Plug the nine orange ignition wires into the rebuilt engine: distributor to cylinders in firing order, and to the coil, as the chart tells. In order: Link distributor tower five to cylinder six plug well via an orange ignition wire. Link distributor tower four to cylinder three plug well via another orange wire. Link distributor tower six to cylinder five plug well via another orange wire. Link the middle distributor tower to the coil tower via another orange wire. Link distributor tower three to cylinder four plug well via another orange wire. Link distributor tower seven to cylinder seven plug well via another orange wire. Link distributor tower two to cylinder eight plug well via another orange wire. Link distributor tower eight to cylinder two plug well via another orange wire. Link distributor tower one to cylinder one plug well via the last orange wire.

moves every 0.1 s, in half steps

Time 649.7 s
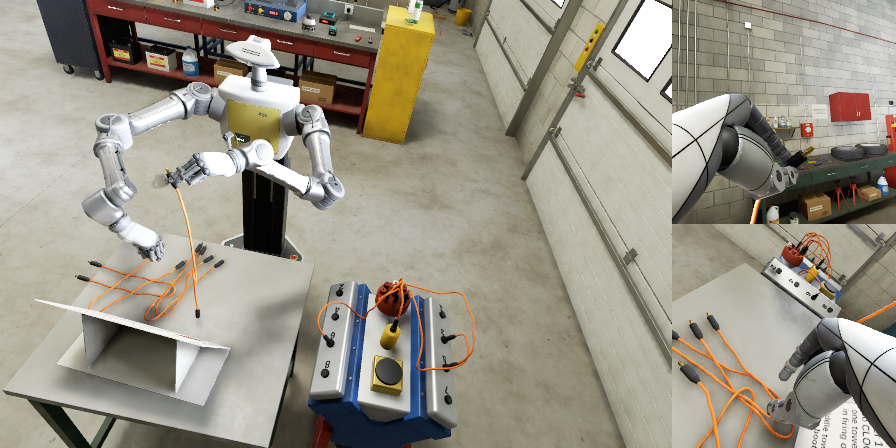C542 R381759473498600504599503486015t515529635i516572636m507547581r489543572e333697555 L416666458421550465512569571000t517462634i517439635m507451568r489453560e518714530

Lt501485495
Lt501485495
Lt500485495
Lt500485495
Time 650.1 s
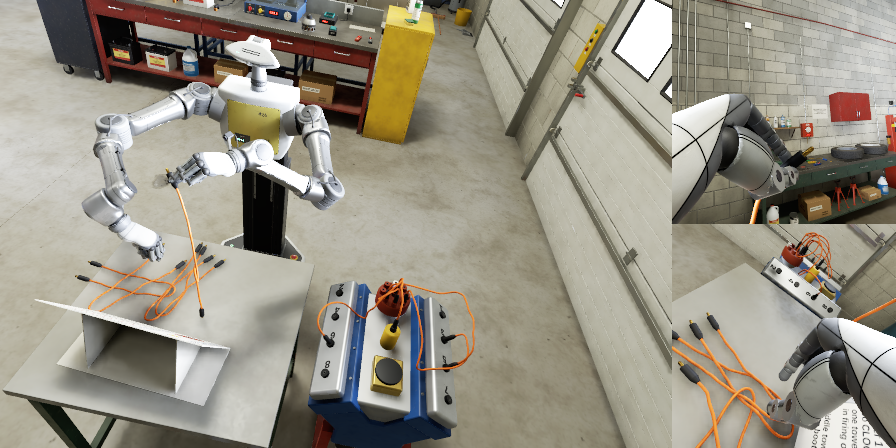C542 R381759473498600504599503486015t515529635i516572636m507547581r489543572e333697555 L416666458421550465512569571000t517462634i517439635m507451568r489453560e518714530

Lt500485495
Lt500485495
Lt500485495
Lt500485495
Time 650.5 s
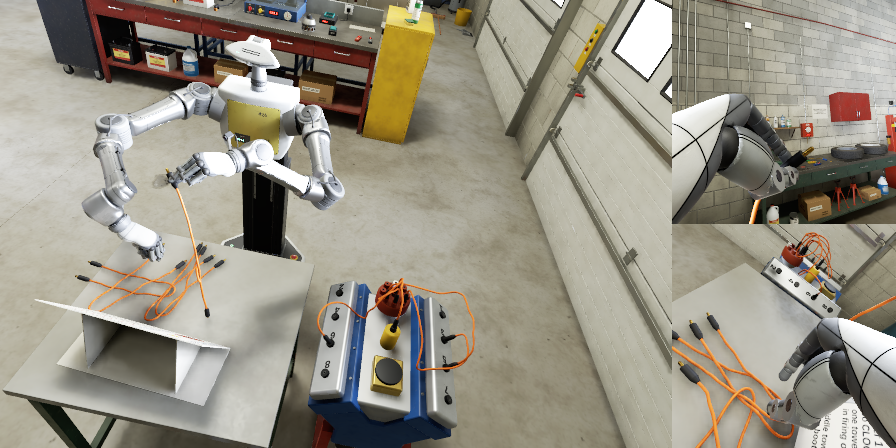C542 R381759473498600504599503486015t515529635i516572636m507547581r489543572e333697555 L416666458421550465512569571000t517462634i517439635m507451568r489453560e518714530

Lt500485495
Lt500485495
Lt500485495
Lt500485495
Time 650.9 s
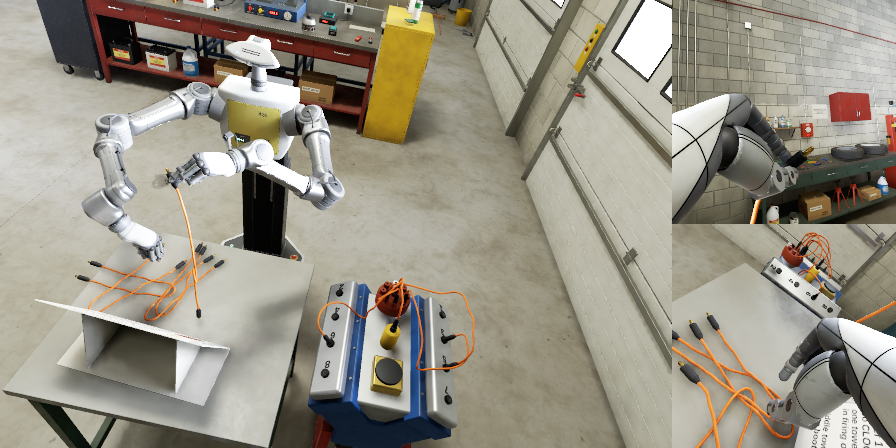C542 R381759473498600504599503486015t515529635i516572636m507547581r489543572e333697555 L416666458421550465512569571000t517462634i517439635m507451568r489453560e518714530

Lt500485495
Lt500485495
Lt500485495
Lt500485495
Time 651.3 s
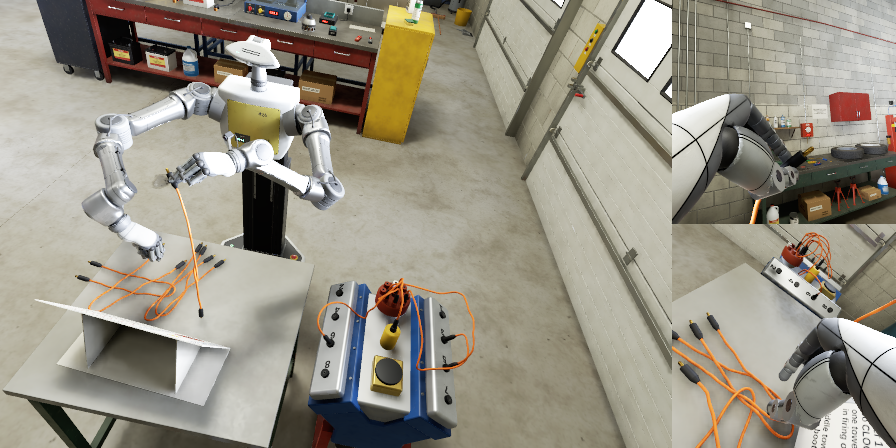C542 R381759473498600504599503486015t515529635i516572636m507547581r489543572e333697555 L416666458421550465512569571000t517462634i517439635m507451568r489453560e518714530

Lt500485495
Lt500485495
Lt500485495
Lt500485495
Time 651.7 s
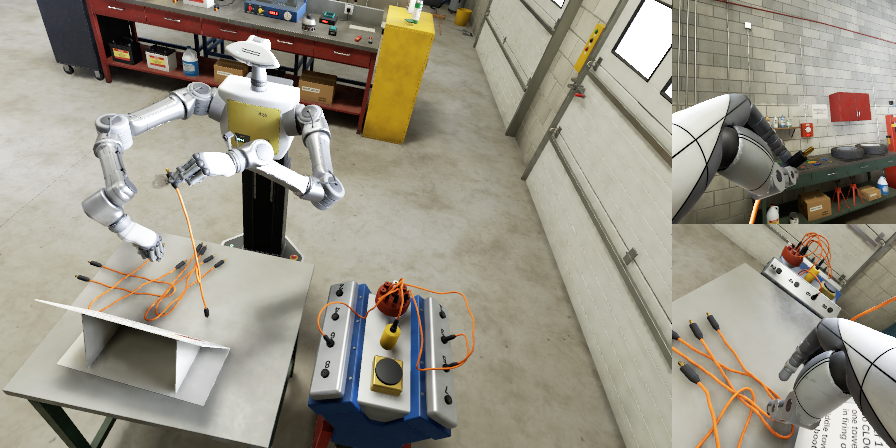C542 R381759473498600504599503486015t515529635i516572636m507547581r489543572e333697555 L416666458421550465512569571000t517462634i517439635m507451568r489453560e518714530

Lt500485495
Lt500485495
Lt500485495
Lt500485495
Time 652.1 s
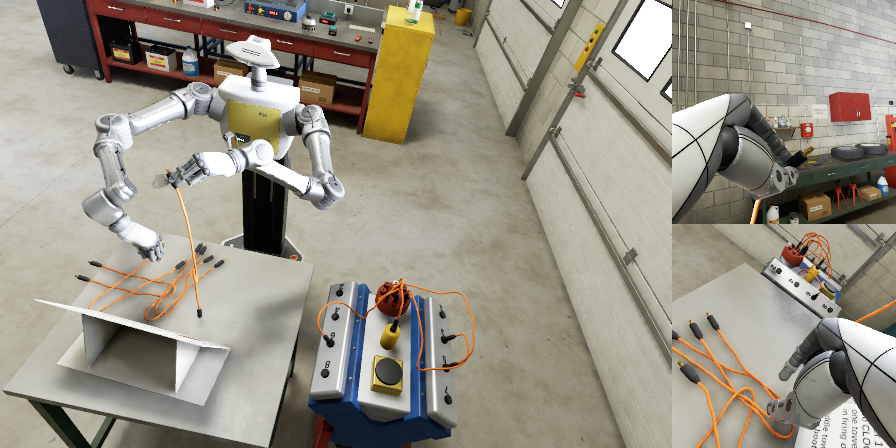C542 R381759473498600504599503486015t515529635i516572636m507547581r489543572e333697555 L416666458421550465512569571000t517462634i517439635m507451568r489453560e518714530

Lt500485495
Lt500485495
Lt500485495
Lt500485495
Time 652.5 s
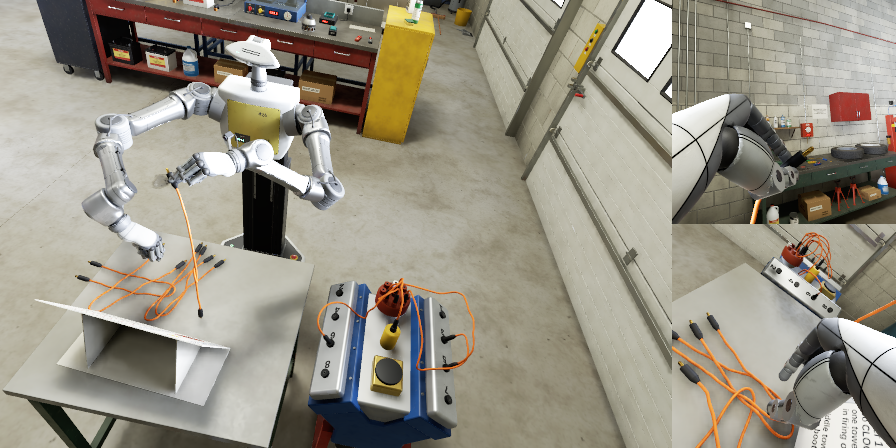C542 R381759473498600504599503486015t515529635i516572636m507547581r489543572e333697555 L416666458421550465512569571000t517462634i517439635m507451568r489453560e518714530

Lt500485495
Lt500485495
Lt500485495
Lt500485495
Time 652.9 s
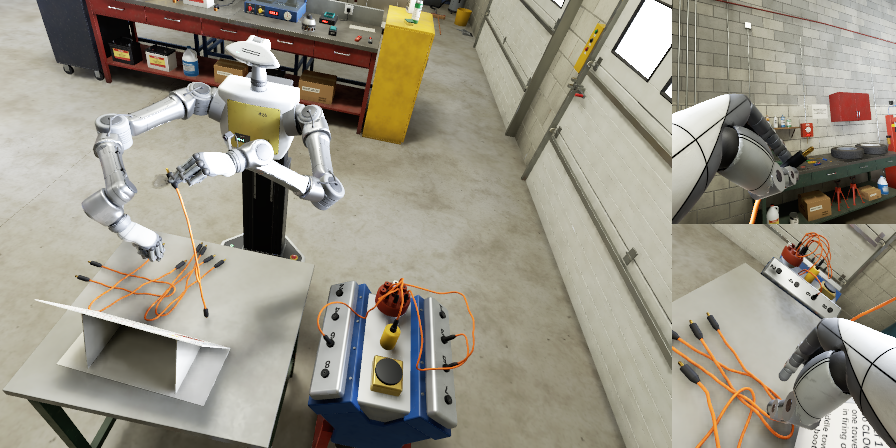C542 R381759473498600504599503486015t515529635i516572636m507547581r489543572e333697555 L416666458421550465512569571000t517462634i517439635m507451568r489453560e518714530

Lt500485495
Lt500485495
Lt500485495
Lt500485495
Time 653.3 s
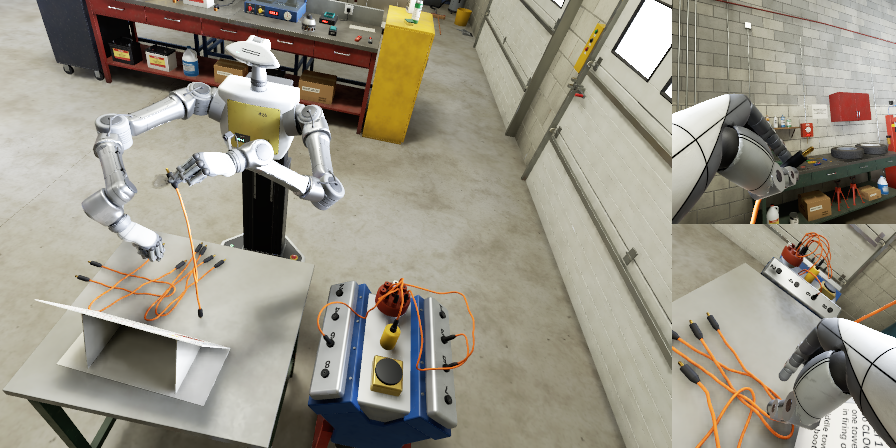C542 R381759473498600504599503486015t515529635i516572636m507547581r489543572e333697555 L416666458421550465512569571000t517462634i517439635m507451568r489453560e518714530

Lt500485495
Lt500485495
Lt500485495
Lt500485495
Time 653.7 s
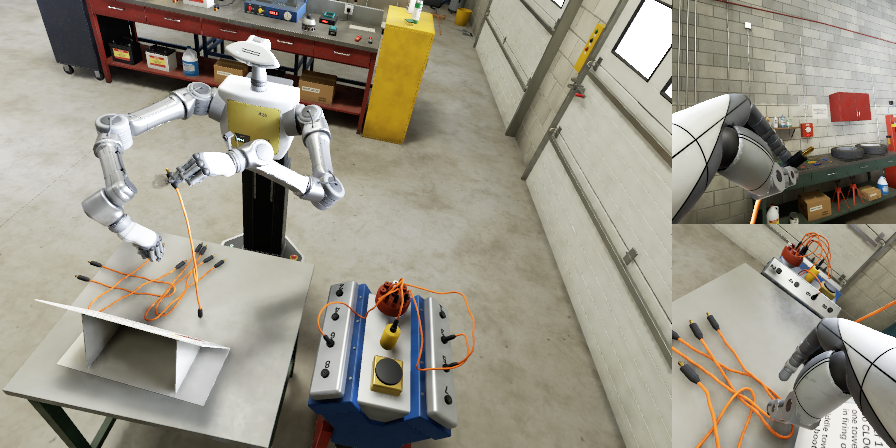C542 R381759473498600504599503486015t515529635i516572636m507547581r489543572e333697555 L416666458421550465512569571000t517462634i517439635m507451568r489453560e518714530

Lt500485495
Lt500485495
Lt500485495
Lt500485495
